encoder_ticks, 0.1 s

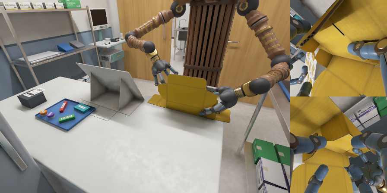R joints 64 64 -100 115 80 -59 -48, 611 -111 110, 13 59 -80, -14 81 57, 66, tips 0 -42 179, 43 0 179, 0 43 179, -43 0 179. L joints 64 44 -88 92 94 -69 -71, 649 114 45, 3 -81 -58, -1 58 -81, 113, tips 0 35 179, 81 6 181, 0 -97 179, -81 7 178. Torso joints 374. Base. Camera 1441 143 549, -76 -40 -52, -45 89 -4
2777,2779,908,3355,2954,1378,1505,66,0,-42,179,43,0,179,0,43,179,-43,0,179,2773,2549,1046,3096,3117,1263,1245,113,0,35,179,81,6,181,0,-97,179,-81,7,178,374,0,0,2048

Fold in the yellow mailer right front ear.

2891,2775,828,3463,2755,1440,1573,66,0,-43,178,43,0,179,0,43,179,-43,0,179,2773,2533,1055,3070,3143,1258,1208,127,0,50,181,75,4,182,0,-97,179,-74,4,179,372,0,0,2048
